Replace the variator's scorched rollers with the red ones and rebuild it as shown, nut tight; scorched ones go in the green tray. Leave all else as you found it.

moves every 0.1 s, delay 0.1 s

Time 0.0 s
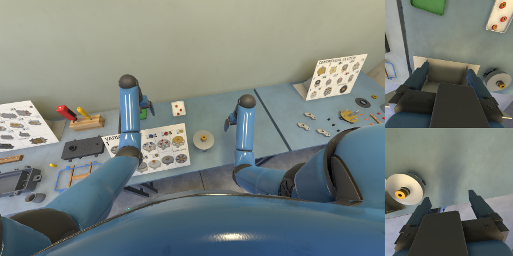C560 R559681355500600500599500516094e551648279 L429665368500600500599500516094e437631292

hold
B501500497
B503499488
B506498477
B509498466
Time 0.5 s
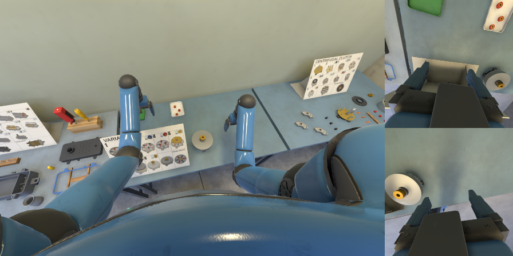C560 R560681355500600500599500516094e552648280 L430665368500600500599500516094e437631292

B512497455
B514496446
L501500501 B516495439
R501500500 B518494432
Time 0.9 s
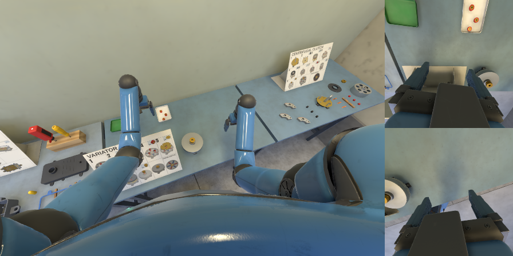C560 R559681355500600500599500516094e550648279 L429665368500600500599500516094e435631290

B519494427
B519494424
B519494423
B520494424
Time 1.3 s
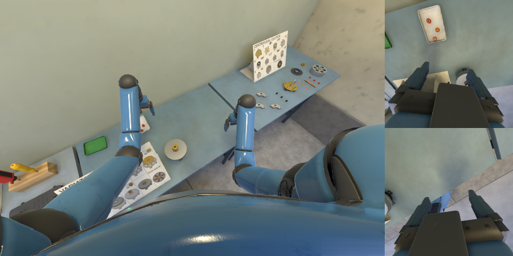C560 R559681354500600500599500516094e552648279 L429665368500600500599500516094e437631292

B519494427
B518494431
B516495437
B514496444
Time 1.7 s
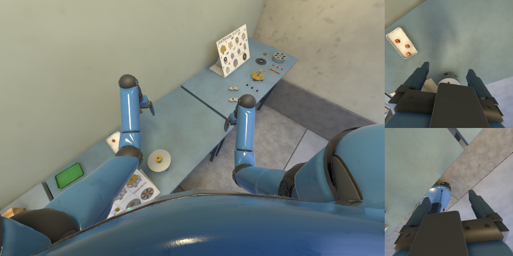C560 R559681354500600500599500516094e550648279 L429665368500600500599500516094e435631290

B512497453
B510497463
B507498474
B504499486
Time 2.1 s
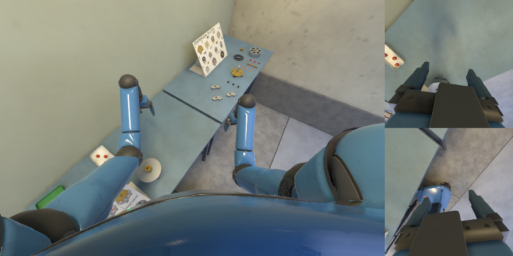C560 R559681354500600500599500516094e551648279 L429665368500600500599500516094e436631292

hold
hold
hold
hold
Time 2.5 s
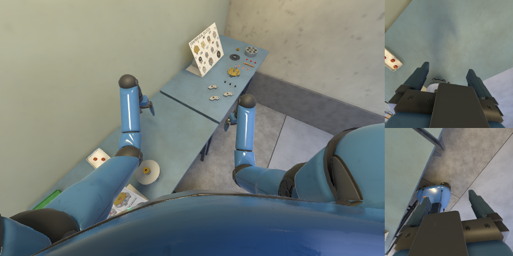C560 R559681355500600500599500516094e552648279 L429665368500600500599500516094e437631292

hold
hold
L501500491505500501466
L502500478510500501500
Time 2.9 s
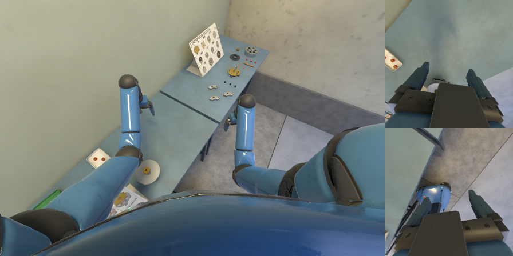C560 R559681354500600500599500516094e551648279 L429665366499600503599500516094e437633289

L503505462510500501500
L504510450508500501500
L505514444504500500500
L505517444
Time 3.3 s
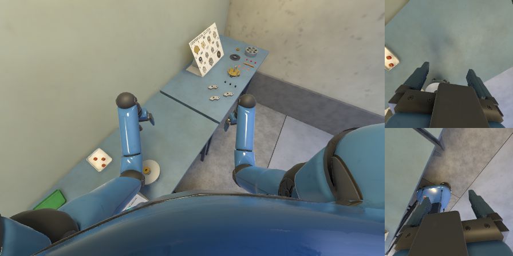C560 R559681355500600500599500516094e552648279 L431668350498599515599499516094e439643273

L505519445498500500500
L505521446496500500500
L505522446495500499500
L505522445493500499500
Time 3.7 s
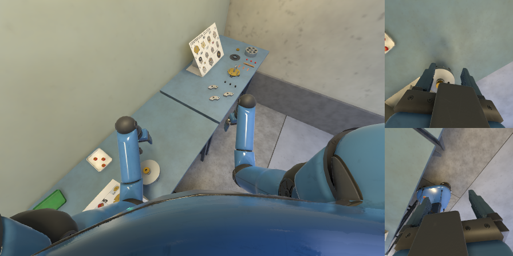C560 R559681354500600500599500516094e551648279 L433678323499599511599499516060e441651243

L505523446491500499500
L504523450491500499500
L503521461494500500500
L503518474
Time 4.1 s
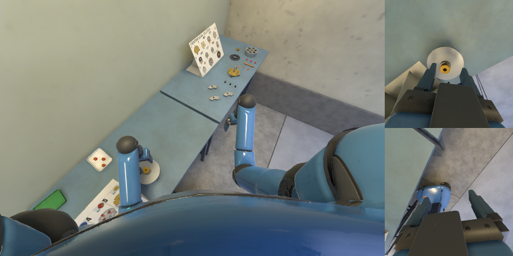C560 R559681355500600500599500516094e551648279 L435687304500600501599500516060e443651229

L502513487
L500508496
L499504500
hold
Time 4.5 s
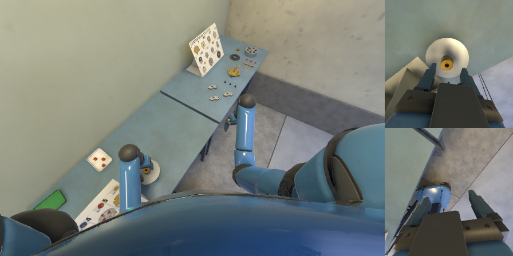C560 R559681355500600500599500516094e551648279 L435692298500600500599500516060e444650221

hold
hold
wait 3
L498508499500500499487
L497515498
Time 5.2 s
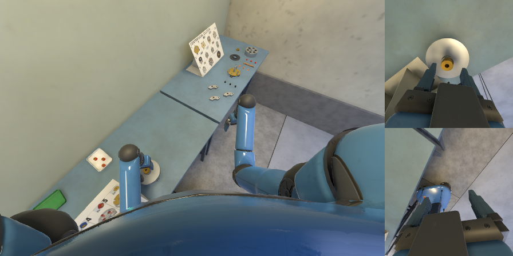C560 R559681355500600500599500516094e551648279 L435692298500600500599500516060e444651221

L497513498
L499508499
L500509499
L500511499
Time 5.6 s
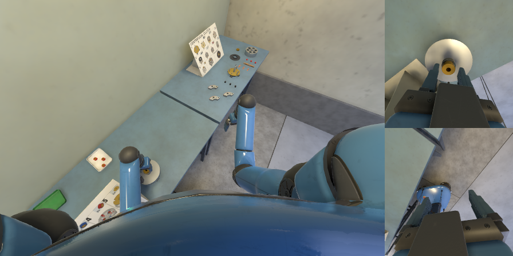C560 R559681355500600500599500516094e551648279 L434698298501600500599499516047e444650219

L500509500
L500505500
L500502500
hold
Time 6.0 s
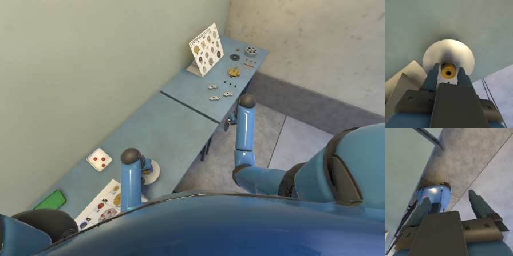C560 R559681355500600500599500516094e551648279 L434701298500600500599500516047e445650219

hold
L500500500500500500473
hold
hold
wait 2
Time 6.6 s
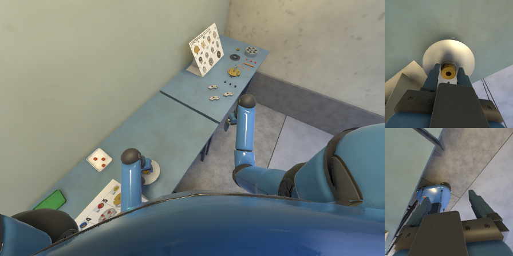C560 R559681355500600500599500516094e551648279 L434701298500600500599500516037e445650219

hold
hold
hold
L501499500500492500500
L501499500500482500500
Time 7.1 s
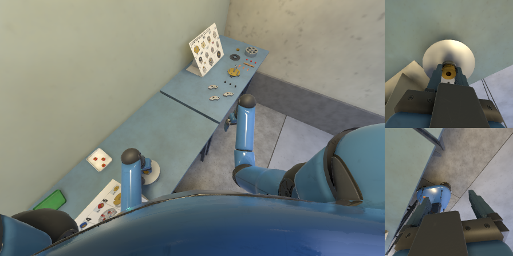C560 R559681355500600500599500516094e551648279 L434701298500600500598500518033e445650219

L501499500500466500500
L501499500500450500500
L501499500500444500500
L501499500500443500500
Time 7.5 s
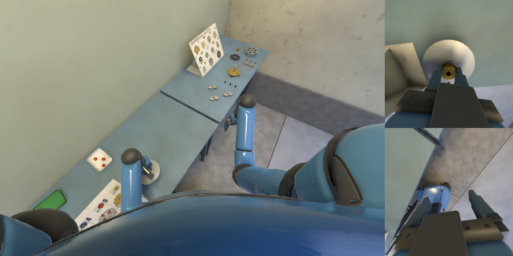C560 R559681355500600500599500516094e552648279 L434701298500600500572500570033e445650219

L501499500500443500500
L501499500500443500500
L501499500500442500500
L501499500500442500500
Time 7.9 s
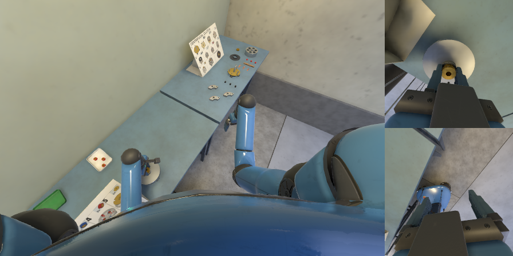C560 R559681355500600500599500516094e552648279 L434701298500600500493500600033e445650219

L501499500500443500500
L501499500500443500500
L501499500500443499500
L501499500500446499511
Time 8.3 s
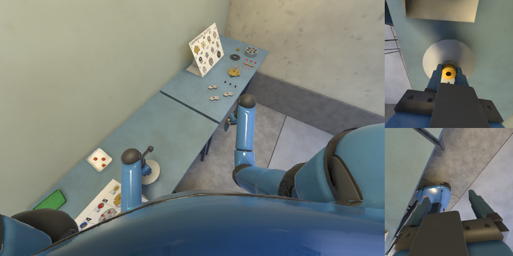C560 R559681355500600500599500516094e552648279 L434701298500600500413500549033e445650219

L501499500500467499500
L501499500500489499500
L500500500499498500500
L500500500500504500500
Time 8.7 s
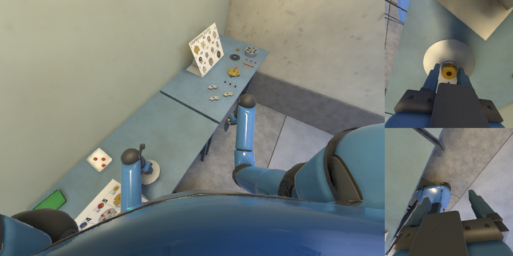C560 R559681355500600500599500516094e551648279 L434701298500600500402500521044e444650219

L500500500500524500500
L500500500500544500500
L500500500500553500500
L500500499500556500500
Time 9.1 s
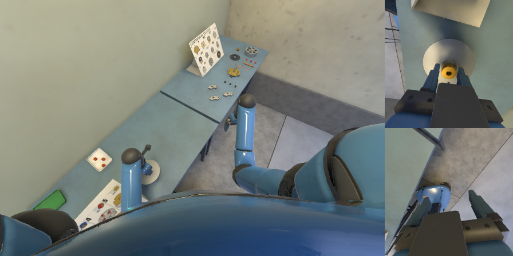C560 R559681355500600500599500516094e551648279 L434701298500600500428500570044e444650219

L500500499500556500500
L500499500500555500500
L500499500500555500500
L500500500500556500500
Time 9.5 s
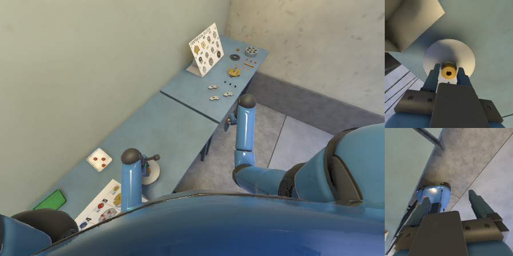C560 R559681355500600500599500516094e551648279 L434701298500600500495500600044e444650219

L500500500500556500500
L500500500500555500500
L500500500500555500500
L500500500500555500500
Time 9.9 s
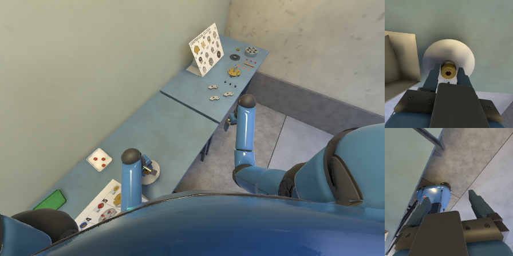C560 R559681355500600500599500516094e551648279 L434701298500600500572500570044e444650219

L500500500500556500500
L500500500500556500500
L500499500500555500500
L500499500500552500476
